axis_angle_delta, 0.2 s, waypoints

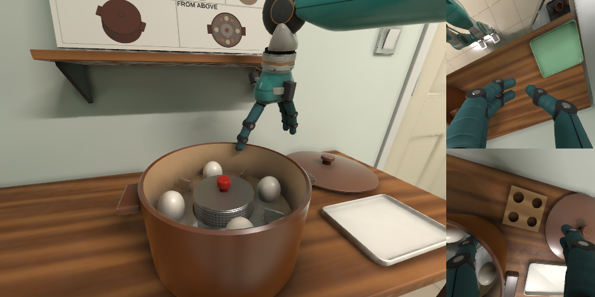R 564 -224 147, 23 -8 -97, 25 -96 14, 126, tips 0 -79 144, 12 74 147, -12 74 147. L 389 322 208, 0 -1 -100, 47 88 -1, 16, tips 0 17 146, 12 -16 147, -12 -16 146. Base. Head -14 22. Camera 198 -23 275, 90 -23 -37, -24 -97 0

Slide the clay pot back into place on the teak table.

right position: 3.2 -1.4 -2.4; rotation: 0.43 -0.18 -0.89 14.5; gripper: 12.6; thumb: 0.0 0.4 0.1; index: 0.0 0.0 0.0; middle: 0.0 0.0 0.0
left position: 0.0 0.0 0.0; thumb: 0.0 0.0 0.0; index: 0.0 0.0 0.0; middle: 0.0 0.0 0.0
base: 0.0 0.0 0.0
head: 0.1 0.0
